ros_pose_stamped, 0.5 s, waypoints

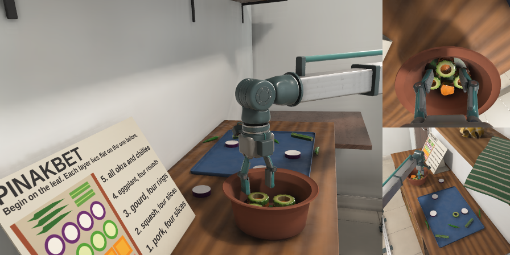R 756 -549 80, 0 0 -100, -79 62 0, 58. Base. Camera 1489 -303 447, -84 -48 -26, -48 87 -8
pose: {position: {x: 0.7563, y: -0.5493, z: 0.0800}, orientation: {x: -0.436, y: 0.900, z: 0.002, w: 0.002}}
gripper: {position: 0.0576}
base: {forward: 0.0000, left: 0.0000, turn_left: 0.000}

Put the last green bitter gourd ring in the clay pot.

pose: {position: {x: 0.6600, y: -0.5861, z: 0.1394}, orientation: {x: -0.436, y: 0.900, z: 0.002, w: 0.002}}
base: {forward: -0.0001, left: 0.0000, turn_left: 0.000}
